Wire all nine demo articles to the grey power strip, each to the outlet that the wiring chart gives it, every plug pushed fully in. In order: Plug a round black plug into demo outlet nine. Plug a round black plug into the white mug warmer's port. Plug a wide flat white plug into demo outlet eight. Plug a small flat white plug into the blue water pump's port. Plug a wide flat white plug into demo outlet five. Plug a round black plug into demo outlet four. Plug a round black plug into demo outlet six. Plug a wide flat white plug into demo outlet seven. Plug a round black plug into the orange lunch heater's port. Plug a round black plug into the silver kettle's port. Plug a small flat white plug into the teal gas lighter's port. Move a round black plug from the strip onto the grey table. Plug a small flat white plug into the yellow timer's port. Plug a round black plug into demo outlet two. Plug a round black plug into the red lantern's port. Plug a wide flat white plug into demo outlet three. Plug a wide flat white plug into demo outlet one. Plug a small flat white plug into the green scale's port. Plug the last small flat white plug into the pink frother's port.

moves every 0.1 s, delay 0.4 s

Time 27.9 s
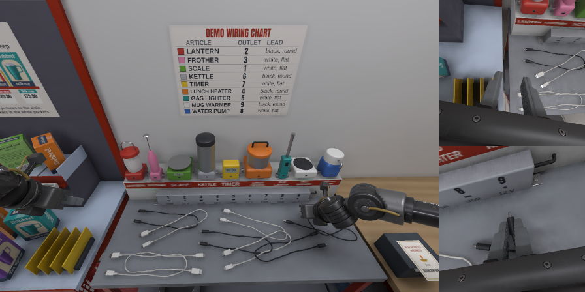C536 R584667367498582558600500503010e637585296 L392619338509586551598500482029e345547259 E497536

hold
hold
hold
R500504510
R500507520
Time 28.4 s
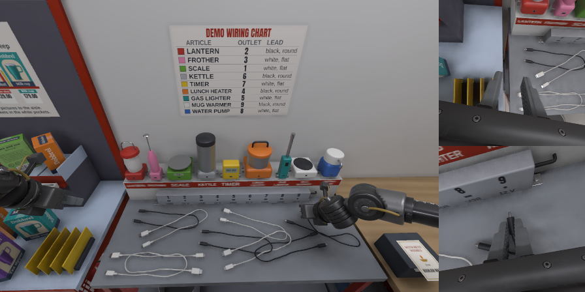C536 R584667367498582558600500503010e637584297 L392619338509586551598500482029e345547259 E497536

R500507526
R500505524
R500502518500500500500
R499501513
R500499510
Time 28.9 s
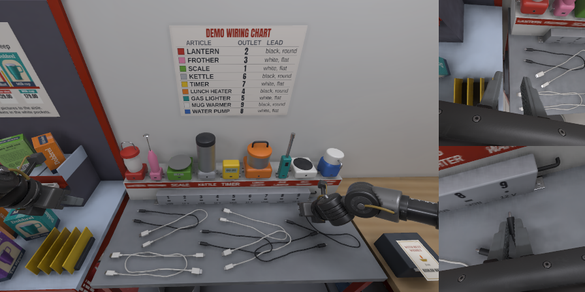C536 R584669371498582558600500504010e635585299 L392619339509586551598500482029e345547259 E497536

R500500508
R499500509
R499500510
R499500513 L499501501
R499500514
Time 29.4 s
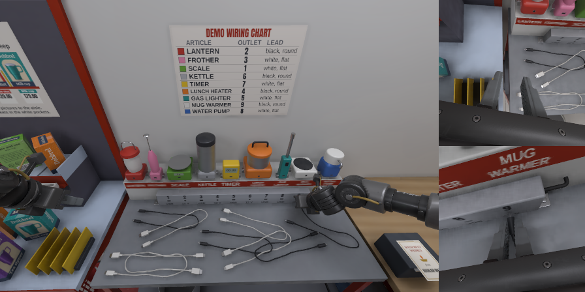C536 R584670379498582557600500503010e631587303 L392619339509586551598500482029e345547259 E497536

R499499513
hold
hold
R499499505501500500500e499497502
R499500501500500500511e501496501
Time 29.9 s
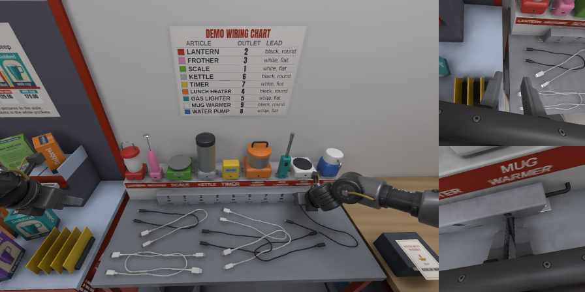C536 R583670382498583556600500504010e629587306 L392619339509586551598500482029e345547259 E497536

R499500500
R499500500 L500500501e501497501
Le501496501
hold
L500501500
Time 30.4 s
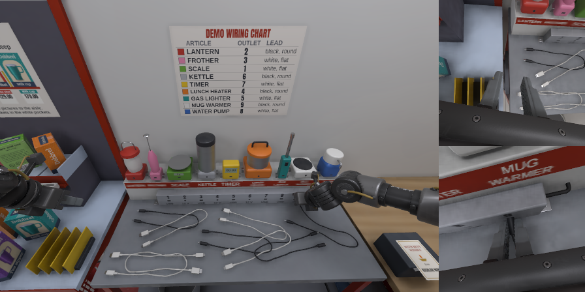C536 R583670382498583555600499504010e629586306 L391619339509586551598500482029e345547259 E497536

hold
hold
R501498498
R501491493
R501482487500499500500
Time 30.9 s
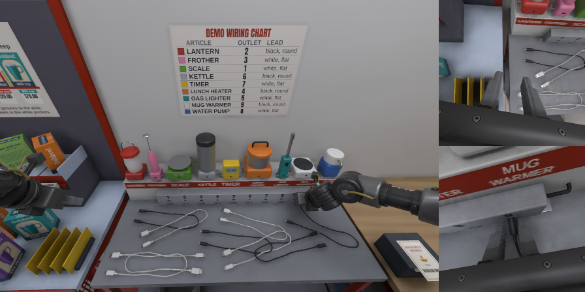C536 R583670381498583556600500504021e629586305 L392619339509586551598500482029e345546259 E497536

R499473478500493500500
R497471472500485500500
R496482472500475500500
R495496478500469501500
R495505482500465501500
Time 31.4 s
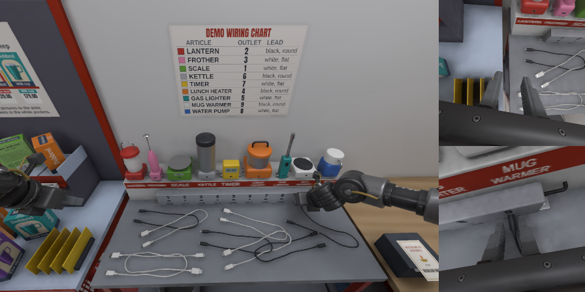C536 R583667379498583556600500504021e631584303 L392619338509586551598500482029e345546258 E497536

R494507483501464501500
R493507483501463501500
R493507482500464501500
R494506483500466501500
R495506483500468501500
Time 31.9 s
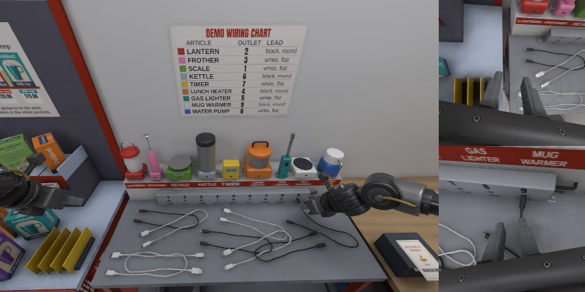C536 R582660367476583550590500543021e641579293 L392619339509586551598500482029e345546259 E497536

R496504488500474501500
R497503491500481501500e495496509
R498502495500490500500
hold
hold
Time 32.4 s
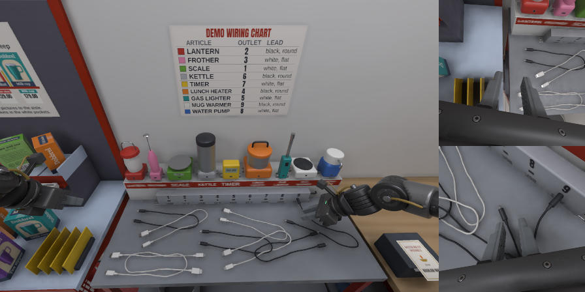C536 R579663359451582529550500586021e643578291 L392619339509586551598500482029e345546259 E497536

hold
hold
R493505503
R486510506
R480516509
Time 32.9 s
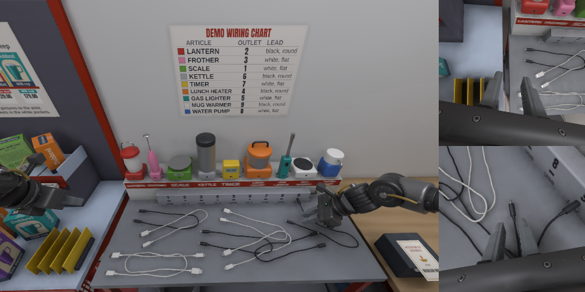C536 R578664356446582520535500594021e641577293 L392619338509586551598500482029e345546259 E497536

R480519509500501500500
R485518506
R493514503
R498511501
R499510500
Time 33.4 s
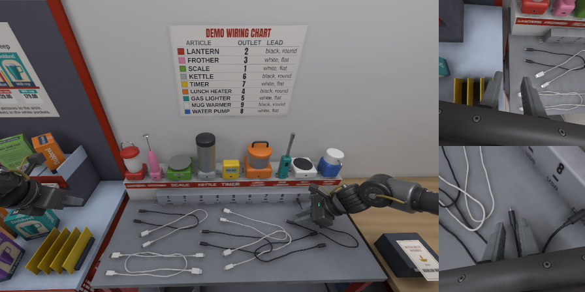C536 R574668358446582520535500594021e638580297 L392619338509586551598500482029e345546259 E497536

R500507500
hold
hold
R500500499500500500479
hold
